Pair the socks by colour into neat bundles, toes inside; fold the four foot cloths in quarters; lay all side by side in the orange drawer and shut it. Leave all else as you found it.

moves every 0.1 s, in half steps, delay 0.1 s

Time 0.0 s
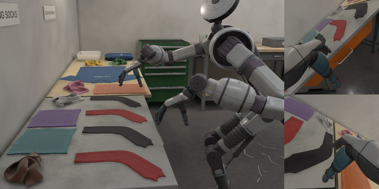C518 R483621695500600500402500518119t521486652i530630654m506630655e556593793 L541636568499600500598501481119t521513652i530370654m506370654e672606524

hold
E491498
E468494
E436488
E402482
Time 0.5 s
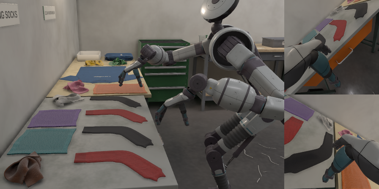C518 R483621695499600500402500518119t521486652i530630654m506630655e556593793 L541636568499600500598501481119t521513652i530370654m506370654e672606524

E376476
E360473
E359473
E371476
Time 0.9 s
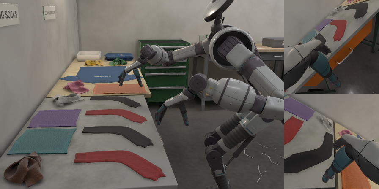C518 R483621695500600500402500518119t521486652i530630654m506630655e556593793 L541636568499600500598501481119t521513652i530370654m506370654e672606524

E395480
E430487
hold
hold
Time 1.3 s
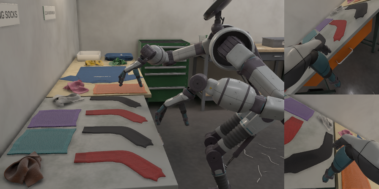C518 R483621695500600500402500518119t521486652i530630654m506630655e556593793 L541636568499600500598501481119t521513652i530370654m506370654e672606524

hold
hold
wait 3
B500501501
B499505503
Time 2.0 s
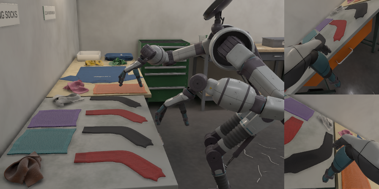C518 R483621695499600500402500518119t521486652i530630654m506630655e556593793 L542636568499600500598501481119t521513652i530370654m506370654e672606524

B498510507
B497515510
B496519514
B496523517
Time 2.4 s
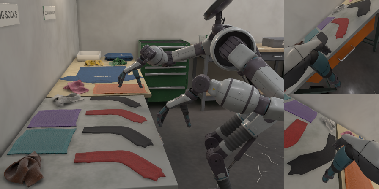C518 R482621684500600500401500516119t521486652i530630654m506630655e553593784 L544636559499600500599501484119t521513652i530370654m506370654e676606519

B495527519
B494530521
B493533523
B493535525
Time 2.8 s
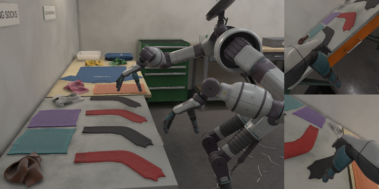C518 R482621660500600500400500509119t521486652i530630654m506630655e546593764 L552636539499600500600501490119t521513652i530370654m506370654e686606508

B492536526
B492537527
B492537527
B493537526
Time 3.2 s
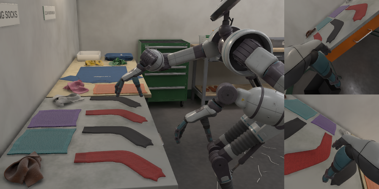C518 R484621630500600500400500501119t521486652i530630654m506630655e539593739 L563636515499600500600501498119t521513652i530370654m506370654e699606494

B493536525
B493534525
B493531523
B494529521
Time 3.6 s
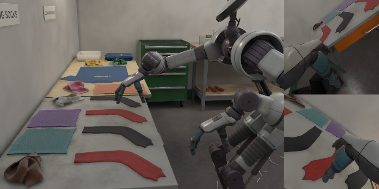C518 R487621602500600500400500494119t521486652i530630654m506630655e535593715 L575636493499600500600501506119t521513652i530370654m506370654e712606483

B495526518
B496522516
B497517513
B498513509
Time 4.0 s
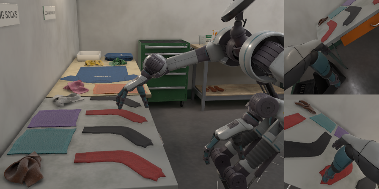C518 R491621584500600500401500489119t521486652i530630654m506630655e532593699 L584636480499600500599501510119t521513652i530370654m506370654e721606476

B498508506
hold
hold
hold
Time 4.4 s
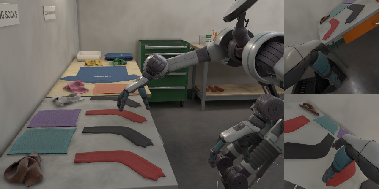C518 R492621580499600500401499488119t521486652i530630654m506630655e532593696 L586636477499600500599501511119t521513652i530370654m506370654e723606475

hold
hold
hold
E507501
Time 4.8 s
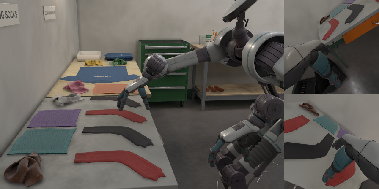C518 R492621580500600500401500488119t521486652i530630654m506630655e532593696 L586636477499600500599501511119t521513652i530370654m506370654e723606475

E526505
E550510
E561512
E550510
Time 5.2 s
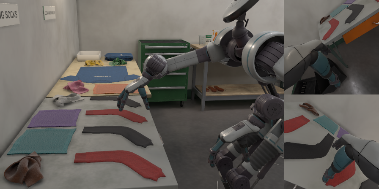C518 R492621580500600500401500488119t521486652i530630654m506630655e532593696 L586636477499600500599501511119t521513652i530370654m506370654e723606475

hold
hold
hold
hold
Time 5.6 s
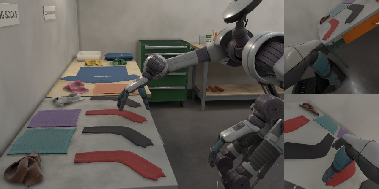C518 R492621580500600500401500488119t521486652i530630654m506630655e532593696 L586636477499600500599501511119t521513652i530370654m506370654e723606475

hold
hold
R485502510t500501500i500499500m500499500 L458488499500504500500t500499500i500501500m500501500
R467502520t500502501 L418476496500510500500t500498500
R457504525t500512503i500492502m500494500 L398472498500512498500t500488503i500508502m500506500
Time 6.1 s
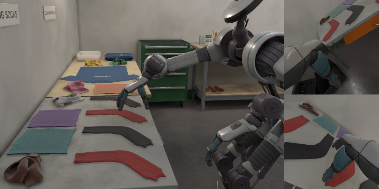C518 R489621583499600500401499488119t521487652i530628654m506630654e533593698 L578633477499600500600501508119t522512652i530372654m506370654e714605466

R459506525t500504501i500496501m500497500 L401474504500512498500t500496501i500504501m500502500
R463504526t500503500m500496500 L408474511500512500500m500504500
R464502528500500500500t500501500i500498500m500500501 L415476516500512502500t500499500i500501500m500501500
R465502526t500499500i500500499m500499500e504488519 L421482519500512502500t500492501i500504501m500502500
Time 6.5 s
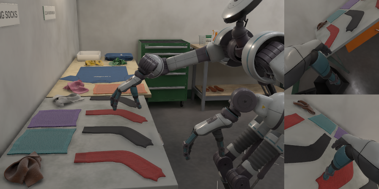C518 R480622588500600500401500488112t521493653i530623655m506625655e534592701 L557628479501600500600499499111t522507653i530376655m506375654e691595448

R461504525t500502500i500497500m500496500 L425488523500514502500t500498500i500502500m500502500
R461504525i500497500 L430494526502514502500t500499499i500503499m500505500e425424453
R462504528i500495500m500496500 L436498531502514502500t500499499m500505500e424418459
R462502528t500503500i500496500m500495500 L437498541500514502500i500503499m500505500
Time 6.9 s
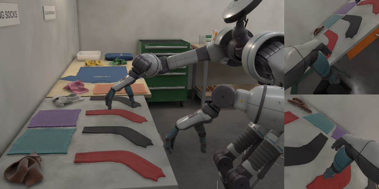C518 R472623594500600500401500488105t521495653i530619655m506621655e535590705 L542626484501600500599499489103t522503653i530381655m506379654e673578437

R462504528t500504500i500496500 L438498549500514502500t500497500i500502500m500501500e410388465
R469504524t500504500i500497500m500495500 L450500546502512502500t500489501i500508501m500504500
R473504521t500504500m500496500 L461500538502510502500t500498500i500503500m500503500
R480502516t500501500m500499500 L468500534502510502500t500498500i500502500m500501500e426378497
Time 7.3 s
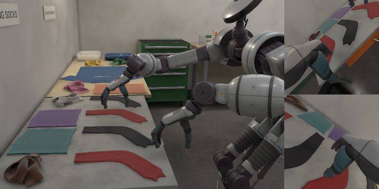C518 R465623599500600500401500488095t521500654i530615655m506616655e536590707 L531626493501600499598499480090t522495654i530387655m506383654e654550431

R480502518t500499500m500499500 L467500540502510502500t500502500m500501500e416388508
R473504521t500502500i500497500m500497500 L459502553502512500500t500499500i500502500m500504500e401396516
R467506524t500504500i500496500m500495500 L452500565500514500500t500497500i500503500m500502500
R464508528i500496500m500495500 L446500576500516500500t500501500i500501500
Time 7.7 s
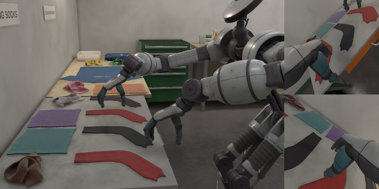C518 R459624603500600500401500488090t522502654i530612655m506613655e537589709 L523626504501600499596499471089t522496654i530388655m506386654e633527435

R462506530t500503500i500496500m500496500 L447500584502516502500t500499500i500503500m500503500
R462506530t500503500i500496500m500496500 L451500589502516502500t500497500i500505500m500505500
R464506528t500503500i500496500m500496500 L455500589502516502500t500497500m500505500
R465506526t500503500i500496500m500496500 L459498590502518500500t500497500i500505500m500505500
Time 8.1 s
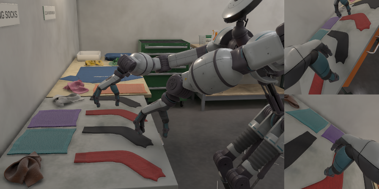C518 R451626609500600500401500488082t522506654i530607655m506607655e537589711 L512626523500600500592500460082t522494654i530392655m506390654e609515444

R465508526t500503500i500496500m500496500e499492506 L463500588500516500500t500497500i500504500m500505500
R465508524t500504500i500497500 L469498587500516502500i500504500m500505500
R467508524i500497500m500497500 L478500586502514502500t500497500i500504500m500505500
R469506520t500504500i500497500m500497500 L482500584502514502500t500497500m500504500
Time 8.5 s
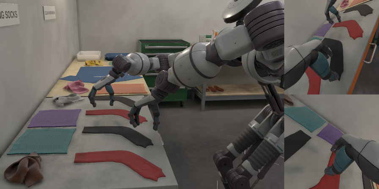C518 R443627615500600500401500488074t522509654i530603655m506603655e537588711 L505626543500600499586500449074t522491654i530397655m506396654e590510455

R469508520t500504500i500496500m500496500 L486504583502514500500t500497500i500503500m500504500
R469510520t500504500 L486506583500514500500t500496500i500503500m500503500
R471512521t500504500i500497500m500497500 L486510585500514500500i500503500m500504500e441520537
R471512521t500504500 L486512585502514500500t500496500i500503500e449558518
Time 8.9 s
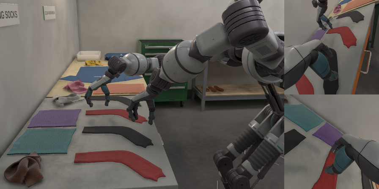C518 R437629619500600500401500488066t522514654i529599655m506600655e537588711 L502627561500600499580499440066t522487654i530401655m506400655e576511465

R472512519t500504500i500497500m500497500 L486516585502512500500t500496500i500503500m500504500e452576510
R472512515t500504500 L486518583502512502500t500496500e452576516
R474514517t500504500i500497500m500497500 L487518587502512502500t500496500i500503500m500503500e448564530
R474516517t500500499i500499500m500499500 L487520587500512500500t500496500e444542546
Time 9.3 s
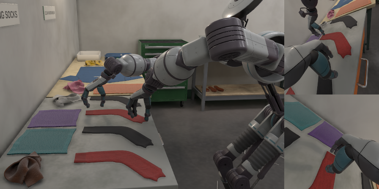C518 R431632623500600500401500488058t522518654i529596655m506597655e537588710 L499631579500600500574500433058t522482654i529404655m506404654e565525470

R476516517t500505499i500496499m500497499 L487520589500512500500i500503500e443538554
R478514515t500501500i500499500m500499500 L488518579502512502500t500490498i500507499m500504499e454538545
R482512512t500503500i500498500m500498500e498506498 L492516568502510502500t500498500i500501500m500502500e466562528
R485510506t500505500i500497500m500498500e498498496 L493514558502508500500t500498500i500501500e478594511
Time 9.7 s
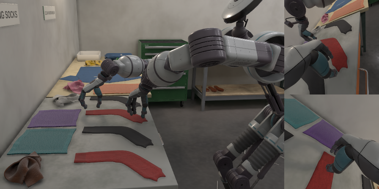C518 R426636626500600500401500488053t522521653i529594654m506595655e536589709 L497635597500600499568499427046t522475653i529409654m506407654e555534480

R490500503t500501500i500499500m500499500 L494508534t499502501i500498501e490574503
Rt500502500i500499500m500499500 Le498534500
R502502500t500499500i500501500
hold
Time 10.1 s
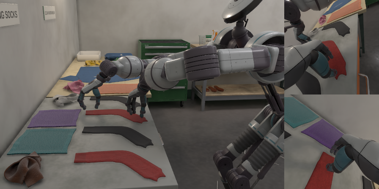C518 R425636627500600500401500488049t522523653i529592654m506593654e536588709 L496636601500600500567500426050t521477654i529407655m506407654e553544480

hold
hold
R500510500 L500510500
R502518500 L502516502e500518498
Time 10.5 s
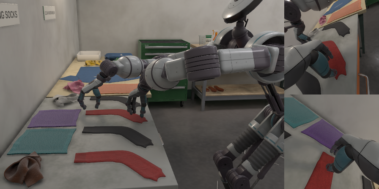C518 R425637627500600500401500488050t522523653i529593654m506593654e536589709 L496637601500600500567500426050t521477654i529407655m506407654e553544480

R502522498 L502520502e500526498
R502520498 L500520502e500526498
R502520498 L500522500e498524504
R502518500 L500518502e500522500
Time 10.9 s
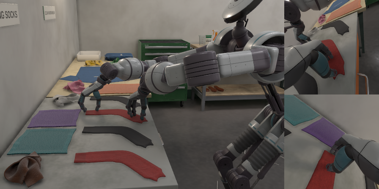C518 R425641626500600500401500488050t522523653i529593654m506593654e537591708 L497641602500600500567500426050t521477654i529407655m506407654e553550480

R502520498 L500518502e500522500
R502520498 L500518502e500520500
Rm499501500 L500518500i501499500e500514500
R500518500t500499501m499501501 Lm499499500e500510500
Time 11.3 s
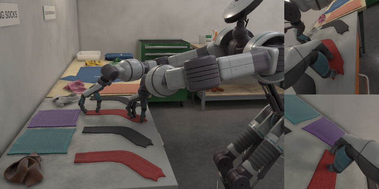C518 R426642626499600500401499488049t521524653i529593654m506593654e537591708 L497643602499600501567501426049t521477654i529408655m506407654e553553480

hold
Rm500501501 Lt501500500i501498500
hold
Rt501498500
Rt501497500 L500516500t501500499
R500514502 L500512500
R500506500 L500506500i500499500m500499501
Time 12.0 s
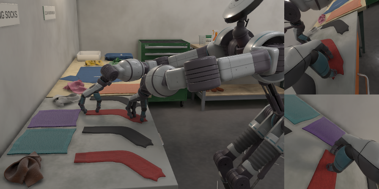C518 R426642626499600500401500488049t521524653i529593654m506593654e537591708 L497643602500600501567501426050t521477653i530407654m505407654e553553480

R500504500t501499501m500500501 L500504500t501501500
L498504500t500497500i500501500m500501500
Lt500494500i500504500m500502500
Rt500501500m500499500 Lt500493500
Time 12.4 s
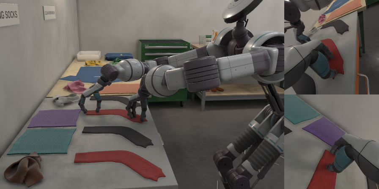C518 R426642626500600500401500488050t521523654i529593654m506593655e537591708 L496643602500600501567501426048t522476653i530408654m505408654e553553480

Rt500502499 Lt501490499i500507499m500503499
R502506502t500506499i500497500m500498500 L500504502t501492499i500506499m500504499
R504506502t501512498i500494499m500497499 L498504502498500500500t500492498i500507499m500505499e498506504
Rt501518497i500490499m500495499 L498502502t500494499i500505500e500510500
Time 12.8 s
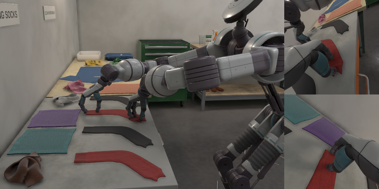C518 R426642626499600500401500488045t522526653i529592654m506591654e537591709 L496643602500600500567500426033t522466652i530414653m506412653e553553480

R504504500t502523494i500486497m500492498 L498502504t500490498i500508499m500505500e500514500
R504504500t501519495i500487497m500492498 L496502503t501491499i500507499m500505500e500514502
R504502500t501513497i500490498m500492499 L496502503t501487497i500510498m500507499e500516502
R506500501t500507499i500494499m500494500 L498502504t501490497i500508498m500506499e500516502
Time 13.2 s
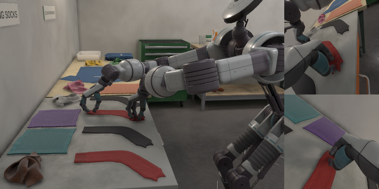C518 R427643626500600500401500488009t523550648i529576651m506582652e538591709 L495643603500600500567500426015t523456650i530422653m506418653e553556480

R506502501t500505499i500495499m500495500 L498502504t500490497i500508498m500506499e500516502
R506500503t500505499i500495499m500495500 L496500503i500506499m500505500e502516498
R506500501t500506498i500494499m500495499 L496502503t500494499i500506499m500504500e502522500
R506502501t500507498i500493499m500496500 L498502504t501493499i500507499m501504500e502524500
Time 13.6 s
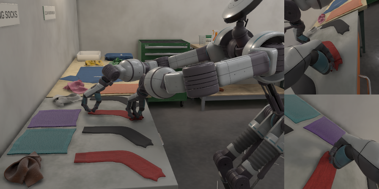C518 R428643627500600500401500488000t523554648i529573651m506576652e538592710 L495643604500600500567500426000t523446648i530430651m506425652e553560480

R504502500t500508498i500492499m500496500 L496500503t501493498i500506498m501504499e502522500
R504502500i500491498m500497500 L496502503t501493498i499507498m500504499e502522502
R504500500t501510497i500490497m500496500 Lt501492497i499508497m500504499e502516500
R506500501t501511496i500489496 L498500502
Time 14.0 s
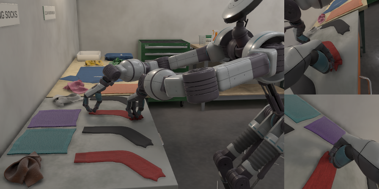C518 R429643627500600500401500488000t523554649i530572653m506571652e539592711 L494643605500600500567500426000t522445648i530431652m506430651e554564481

Rm500497500 Lt502491497i500509497m500503500
R502500500t501512496i500488496
R502502500m500498499 Li500510497
Rm500498499 Lt502490496m500503499
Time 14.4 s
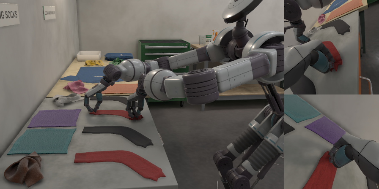C518 R430642627500600500401500488000t523555649i530572653m506569652e539592712 L494643605500600500567500426000t522444648i530432652m506432652e554564481

Rt501512495i499487496m500497499 Li499511496
Lt502489496
Rt501513495 Lm500503499
Ri499486495 Li500511496
Rm501497499
hold
R500502500t501514494 Lt503488496
hold
Li500512496m500504499
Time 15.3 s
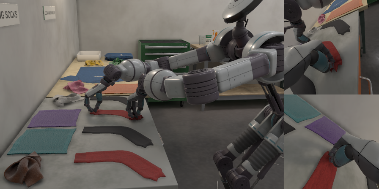C518 R430642627500600500401500488000t523554650i529572654m506567652e539592712 L494643605500600500567500426000t521444650i530432653m506433652e554564481

Lt503488495
R502490504 Lt503487495i499513495
R503474512 Li499513495m501504499
R501474512 L500502502
hold
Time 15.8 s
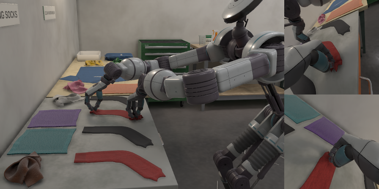C518 R431639629500600500401500488000t523554650i529572654m506567652e539591713 L494643605500600500567500426000t521444650i530433654m506434653e554564481

R500498500 Lt503486494i499513495m500504498
hold
Li499513495
hold
hold
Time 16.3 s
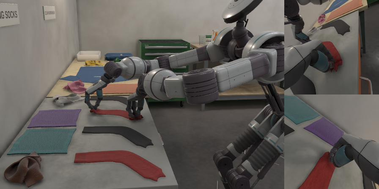C518 R431638629500600500401500488000t523554650i529572654m506567652e539590713 L494643605500600500567500426000t521444650i530433654m506434653e554564481

R498502502
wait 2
R500500500
hold
R501494494 L498492496e500484496
R500486486 L499476492e498458496
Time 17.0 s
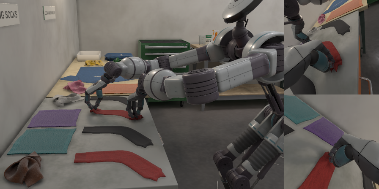C518 R431638629500600500401500488000t523554650i529572654m506567652e539590713 L494642605500600500567500426000t521444650i530433654m506434653e554563481

R501476478 L499462488e499434494
R501470476 L502456484i499514494e501424494
R503466474 L502454480502500498500e510438485
R503464472 L500452480e514456482
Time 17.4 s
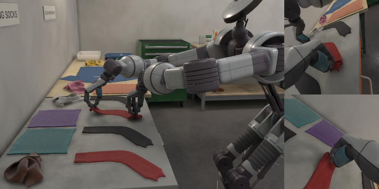C518 R431633624500600500401500488000t523554650i529572654m506567652e537588710 L494635602500600500567500426000t521444650i530433654m506435653e554549479

R504456470 L501448476t503485494e516466482
R502446470 L503442474e519466480
R504438470 L504436470e523462477
R506436466500498498500 L506438466e528468471
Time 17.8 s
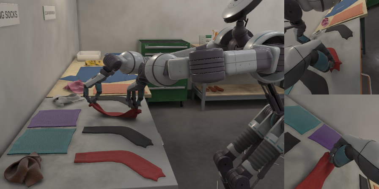C518 R431623618500600500401500488000t523554650i529572654m506567652e534584707 L494623597500600501567500426000t521444650i529433654m506435653e559542474

R503436462 L505440460
R505452458 L505452456
R506460448e480478467 L504460448
R507468438e479480459 L507470438
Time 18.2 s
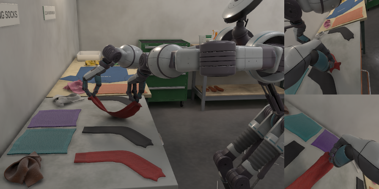C518 R433611609500600500401500487000t523554650i529572654m506567652e529579701 L496611588500600501567501426000t521444650i529433654m506435653e566536466

R509474425e476486447 L509476425
R511478413e475488437 L510478415
R511480407e476488431 L513482407
R512482403e477488425 L512484403
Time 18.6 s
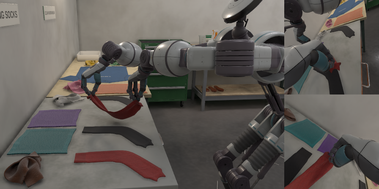C518 R435605593501600500401501487000t523554650i529572654m506567652e524576688 L498606571500600501567501426000t521444650i529433654m506435653e580535455

R512488405e481492425 L512488405
R511492409e485492428 L511492407
R510496415e488494430 L511496413
R512500417e490494432 L510500417
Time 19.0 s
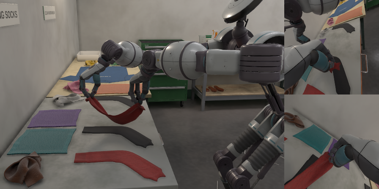C518 R437603573501600500401501487000t523554650i529572654m506567652e520574671 L500603551500600501567501426000t521444650i529433654m506435653e595538445

R512502419e492494433 L510502419
R512500421e494494433 L512502421
R512498421e496494431 L512500421
R511502423e498494431 L512502421
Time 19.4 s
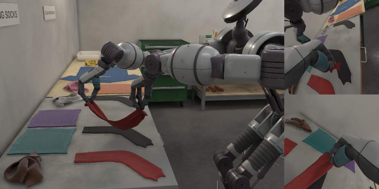C518 R440603555501600500401501487000t523554650i529572654m506567652e519573657 L502604533500600501567501426000t521444650i529433654m506435653e607541440

R511504423e502494434 L512502421
R513504423e504494434 L511504423
R513502423e506492432 L511504423
R513504425e508492434 L511504425
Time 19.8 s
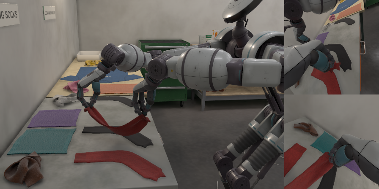C518 R442603538501600500401501487000t523554650i529572654m506567652e520571642 L505604516500600501567501426000t521444650i529433654m506435653e618543436

R513506427 L513506425
R513508427e510486435 L513510425
R515508427e507466438 L513510427e537500492
R515510429e507450442 L513510427
